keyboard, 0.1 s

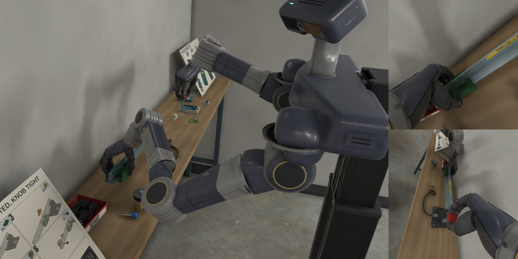R -16 498 1334, -17 99 4, -63 -7 -77, 18, tips 14 29 124, 24 62 125, 5 64 125, -10 43 56, -22 41 51. L -221 642 980, 0 100 -1, 96 -1 -28, 53, tips 15 -11 124, 21 -79 125, 4 -79 126, -12 -79 122, -27 -77 109. Base. Camera 721, 2 44 90, 100 -5 0

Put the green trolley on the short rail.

R> x15 L> d4 w18 x15
